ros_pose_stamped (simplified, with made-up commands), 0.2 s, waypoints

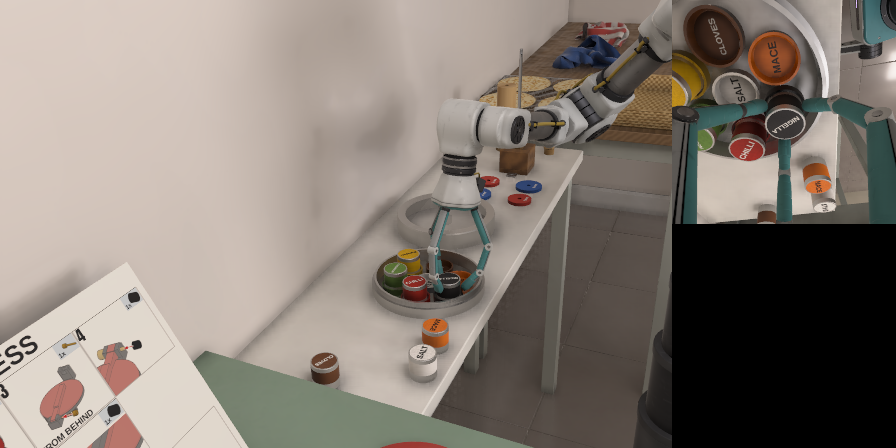R 424 -8 40, 5 22 -97, -66 74 13, 46, tips 0 -28 199, 26 15 199, -26 15 199. Camera 190 1090 724, 34 -83 -44, -94 -34 -8
pose: {position: {x: 0.4245, y: -0.0081, z: 0.0395}, orientation: {x: -0.349, y: 0.930, z: 0.094, w: 0.064}}
gripper: {position: 0.0457}
thumb: {thumb_x: 0.0000, thumb_y: -0.0279, thumb_z: 0.1988}
index: {index_x: 0.0257, index_y: 0.0153, index_z: 0.1992}
middle: {middle_x: -0.0255, middle_y: 0.0155, middle_z: 0.1992}

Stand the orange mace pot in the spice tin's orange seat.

pose: {position: {x: 0.4246, y: -0.0079, z: 0.0396}, orientation: {x: -0.349, y: 0.930, z: 0.094, w: 0.064}}
gripper: {position: 0.0522}
thumb: {thumb_x: 0.0000, thumb_y: -0.0324, thumb_z: 0.1988}
index: {index_x: 0.0283, index_y: 0.0166, index_z: 0.1992}
middle: {middle_x: -0.0280, middle_y: 0.0163, middle_z: 0.1992}
